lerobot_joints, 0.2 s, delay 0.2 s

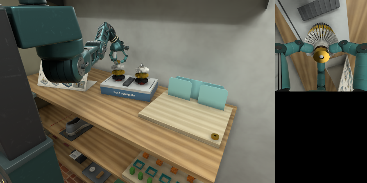R joints -32 79 35 -36 -93 -124, 645 277 1004, 0 0 -100, -84 55 0, 38, tips 0 -28 136, 24 14 136, -24 14 136. Torso joints 557. Base. Camera -215 -488 1366, 73 51 -45, 57 -82 0
{"j1.pos": -31.9, "j2.pos": 79.1, "j3.pos": 34.6, "j4.pos": -35.7, "j5.pos": -93.3, "j6.pos": -123.6, "grip.pos": 26, "thumb_x.pos": 0.0, "thumb_y.pos": -27.5, "thumb_z.pos": 136.1, "index_x.pos": 23.8, "index_y.pos": 13.8, "index_z.pos": 136.3, "middle_x.pos": -23.7, "middle_y.pos": 13.7, "middle_z.pos": 135.9, "t1.pos": 557.4, "forward.pos": 0.0, "left.pos": 0.0, "turn_left.pos": 0.0}

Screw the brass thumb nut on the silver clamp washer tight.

{"j1.pos": -28.7, "j2.pos": 69.8, "j3.pos": 56.6, "j4.pos": -15.2, "j5.pos": -89.0, "j6.pos": -160.8, "grip.pos": 20, "thumb_x.pos": 0.0, "thumb_y.pos": -22.5, "thumb_z.pos": 136.1, "index_x.pos": 19.9, "index_y.pos": 11.8, "index_z.pos": 136.3, "middle_x.pos": -19.7, "middle_y.pos": 11.7, "middle_z.pos": 135.9, "t1.pos": 557.4, "forward.pos": 0.2, "left.pos": 0.0, "turn_left.pos": 0.0}
